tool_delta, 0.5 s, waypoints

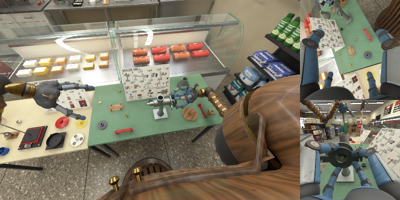R 185 711 513, -98 0 -18, -12 72 69, 64, tips 0 -59 177, 22 -3 177, -3 24 177, -60 3 178. L -381 512 349, 55 78 30, 40 7 -91, 195, tips 0 110 179, 110 0 179, 0 -110 179, -110 0 179. Base. Camera 901, 0 82 57, 100 0 0

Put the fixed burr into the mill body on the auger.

R501499511500500500485t499524492i471521480m520471481r537477486 L500500500 B500500500
